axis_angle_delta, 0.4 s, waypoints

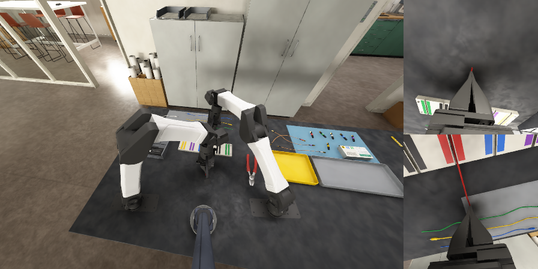R 477 -36 15, 13 9 -99, 10 99 10, 0. L 207 -5 14, 3 -3 -100, 10 99 -3, 0. Camera -83 3 641, 64 3 -76, 4 -100 0

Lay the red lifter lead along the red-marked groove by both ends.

right position: 0.1 0.0 0.0
left position: 0.1 -0.1 -0.1
